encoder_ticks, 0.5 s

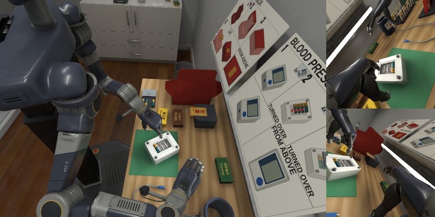R joints -67 -53 92 83 115 -72 -83, 373 -421 898, 33 29 -90, 68 59 44, 96, tips 15 -24 116, 21 118 117, 4 118 118, -12 119 114, -28 113 96. L joints -38 16 -28 101 -8 -76 16, 316 -173 871, 11 -2 -99, -64 77 -8, 49, tips 15 -3 124, 15 -90 125, 6 -44 74, -10 -41 66, -22 -39 60. Torso joints 596. Base. Camera 187 -625 1606, 23 61 -76, 95 -32 3
1288,1448,3100,2997,3357,1229,1102,96,15,-24,116,21,118,117,4,118,118,-12,119,114,-28,113,96,1613,2234,1731,3197,1962,1183,2226,49,15,-3,124,15,-90,125,6,-44,74,-10,-41,66,-22,-39,60,596,0,0,2048

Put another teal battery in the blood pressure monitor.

1287,1448,3100,2995,3357,1229,1101,96,15,-24,116,21,118,117,4,119,118,-12,118,115,-28,115,93,1601,2073,1755,3327,1658,1086,2669,49,15,-3,125,15,-90,125,6,-44,74,-10,-40,65,-21,-39,60,596,0,0,2048
